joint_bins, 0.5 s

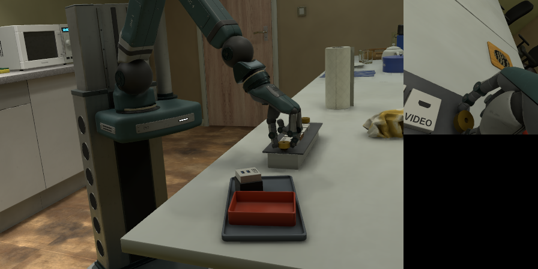R joints -10 21 117 5 0, 583 103 59, 0 0 -100, 99 16 0, 7, tips 4 30 124, 27 60 125, 7 44 70. Torso joints 470. Base. Camera 1216 -566 318, -80 55 -24, 58 81 -8

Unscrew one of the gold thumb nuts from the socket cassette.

128 128 128 128 128 27 124 116 130 132 140 131 128 128 128 128 128 128 128
